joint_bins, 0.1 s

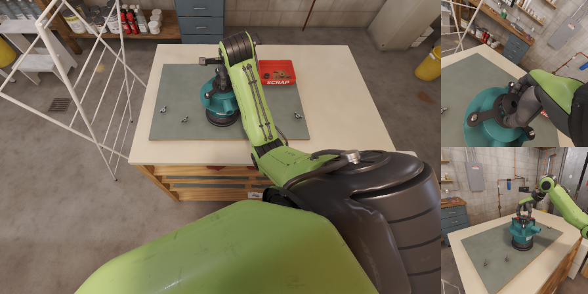R joints 27 12 109 -98 21, 580 -243 209, 5 4 -100, 93 -38 3, 49, tips 16 12 124, 24 76 125, 6 76 125, -11 43 56. Torso joints 820. Base. Head -24 63. Camera 108 -26 694, 41 -18 -89, -40 -92 0

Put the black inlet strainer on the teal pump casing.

128 128 127 129 127 91 128 128 128 128 128 128 128 128 128 128 128 128 128 128 128 128 128 128
